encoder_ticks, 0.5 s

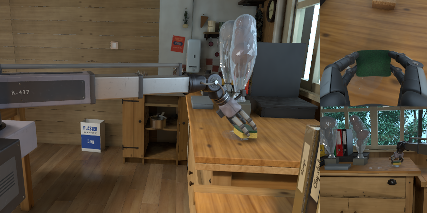R joints 65 137 158 -10 -49 105, 416 -862 48, 16 -65 -74, -97 -24 0, 68, tips 18 -42 147, 18 42 146, -18 42 147, -18 -43 147. Torso joints 813. Camera -643 -578 376, 97 6 -23, 7 -100 2
2788,137,158,1935,1491,3241,68,18,-42,147,18,42,146,-18,42,147,-18,-43,147,813

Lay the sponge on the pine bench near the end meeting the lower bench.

2810,156,177,1974,1420,3199,68,18,-42,147,18,42,147,-18,35,146,-18,-37,147,811
